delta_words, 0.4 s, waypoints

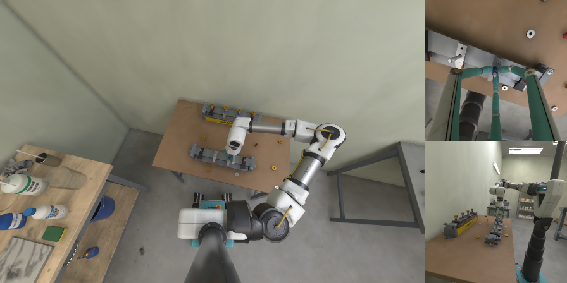R 110 949 319, 0 100 0, 92 0 -38, 14, tips 0 -16 199, 10 5 199, -11 5 199. Base. Camera 1030, 0 91 41, 100 0 0

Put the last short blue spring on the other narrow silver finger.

R right 123 up 10 away 64 open 21t500492500i511506500m490506500 B500500500
